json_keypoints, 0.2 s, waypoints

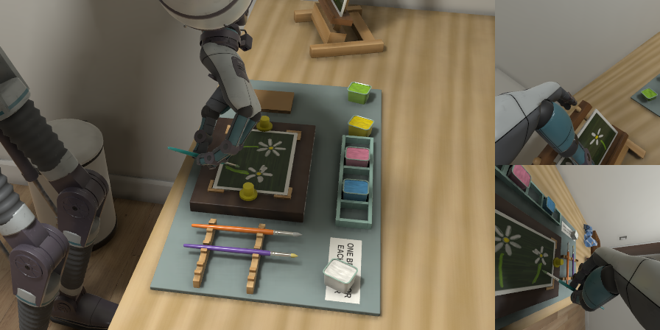R 511 -166 109, -36 -54 -76, 83 -56 0, 2, tips 22 46 153, 34 68 155, 10 68 155. L 636 472 222, 0 0 -100, -100 0 0, 119, tips 21 13 152, 30 -130 154, 6 -130 154. Camera 833 -976 781, -23 74 -63, 96 29 -1
{"right": {"points": [554.6, -101.8, 200.8, 502.4, -160.2, 109.2, 520.4, -172.2, 109.2], "thumb": [21.5, 46.2, 153.0], "index": [34.1, 68.1, 154.9], "middle": [9.6, 68.3, 154.7]}, "left": {"points": [636.1, 472.4, 342.0, 566.6, 472.4, 222.1, 705.6, 472.4, 222.0], "thumb": [21.3, 13.5, 151.9], "index": [29.9, -129.6, 153.6], "middle": [5.7, -130.1, 154.5]}}

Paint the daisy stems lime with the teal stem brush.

{"right": {"points": [555.6, -100.8, 199.8, 504.0, -159.6, 108.2, 520.7, -170.7, 108.2], "thumb": [23.2, 61.1, 148.0], "index": [32.1, 60.6, 151.9], "middle": [8.4, 60.9, 151.0]}, "left": {"points": [636.1, 472.4, 342.1, 566.5, 472.4, 222.1, 705.5, 472.4, 222.0]}}
